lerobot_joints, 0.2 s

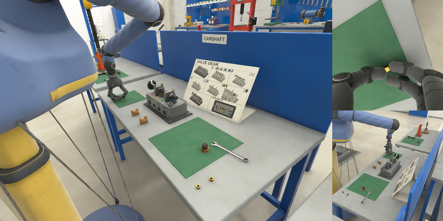R joints 79 -7 -115 83 -62 -14 59, 637 267 13, 9 4 -99, -51 86 -1, 2, tips 0 -15 159, 15 12 161, -15 7 158. Torso joints 877. Camera -250 -681 539, 75 46 -47, 48 -87 -10
{"j1.pos": 78.8, "j2.pos": -6.8, "j3.pos": -115.3, "j4.pos": 82.6, "j5.pos": -62.4, "j6.pos": -13.6, "j7.pos": 59.0, "grip.pos": 1, "thumb_x.pos": 0.0, "thumb_y.pos": -14.9, "thumb_z.pos": 158.8, "index_x.pos": 15.2, "index_y.pos": 11.9, "index_z.pos": 160.7, "middle_x.pos": -15.2, "middle_y.pos": 7.0, "middle_z.pos": 158.5, "t1.pos": 876.6}

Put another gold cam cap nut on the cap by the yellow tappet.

{"j1.pos": 81.8, "j2.pos": -5.1, "j3.pos": -119.8, "j4.pos": 87.3, "j5.pos": -52.4, "j6.pos": -13.8, "j7.pos": 36.1, "grip.pos": 0, "thumb_x.pos": 0.0, "thumb_y.pos": -12.4, "thumb_z.pos": 156.6, "index_x.pos": 15.2, "index_y.pos": 8.6, "index_z.pos": 159.1, "middle_x.pos": -15.2, "middle_y.pos": 6.9, "middle_z.pos": 158.5, "t1.pos": 876.7}
